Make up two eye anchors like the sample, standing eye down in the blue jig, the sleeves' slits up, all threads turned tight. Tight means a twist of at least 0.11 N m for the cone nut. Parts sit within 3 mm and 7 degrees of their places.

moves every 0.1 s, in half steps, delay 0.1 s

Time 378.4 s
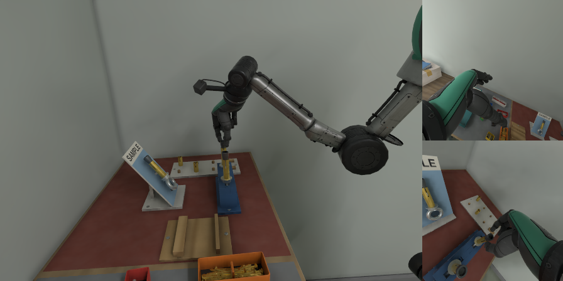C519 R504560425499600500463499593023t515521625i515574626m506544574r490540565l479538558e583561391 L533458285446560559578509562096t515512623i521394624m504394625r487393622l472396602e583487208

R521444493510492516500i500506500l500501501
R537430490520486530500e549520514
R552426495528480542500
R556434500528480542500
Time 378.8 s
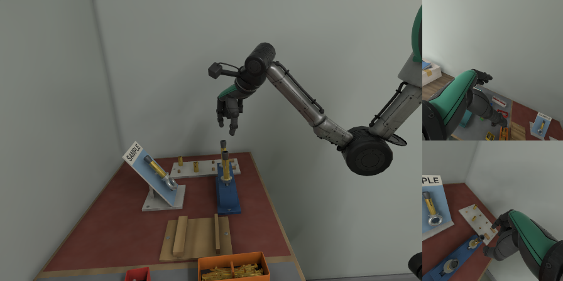C519 R509548424480597512457481588032t515515624i515579626m506544574r490540566l478539559e592564393 L533458285446560559578509562096t515512623i521394624m504394625r487393622l472396602e583487208

R547452506521484534500
R527472507512490522500
R509490504
hold
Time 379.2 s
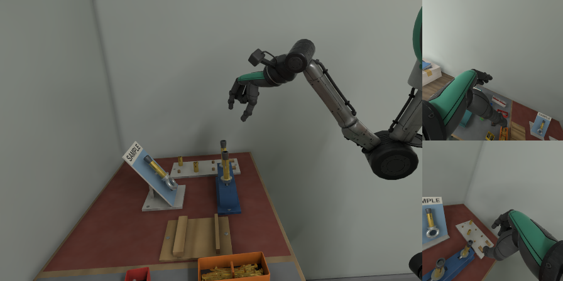C519 R515540425462591519455464582032t515514624i515579626m506544574r490540566l478539559e604568394 L534457285446560559578509562096t515512623i521394624m504394625r487393622l472396602e583487208

hold
hold
hold
hold
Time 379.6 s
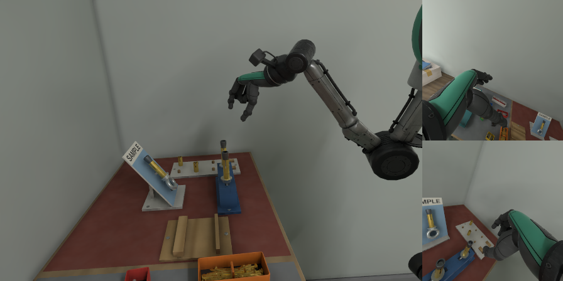C519 R515541425462591519455465582032t515514624i515579626m506544574r490540566l478539559e604568394 L533458285446560559578509562096t515512623i521394624m504394625r487393622l472396602e583487208

hold
hold
hold
hold
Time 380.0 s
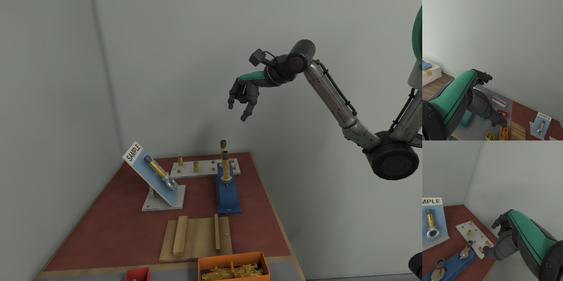C519 R515541425463591518455465582032t515514624i515579626m506544574r490540566l478539559e604568394 L533458285446560559578509562096t515512623i521394624m504394625r487393622l472396602e583487208

hold
hold
hold
hold
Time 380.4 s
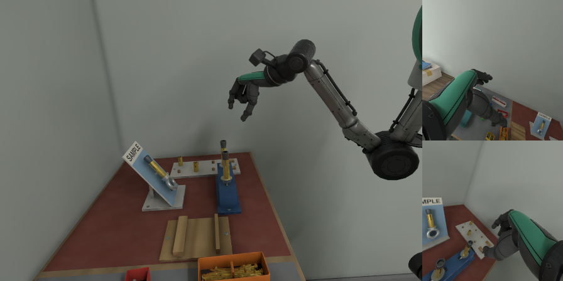C519 R515541425462591518455465582032t515514624i515579626m506544574r490540566l478539559e604568394 L533458285446560559578509562096t515512623i521394624m504394625r487393622l472396602e583487208

done
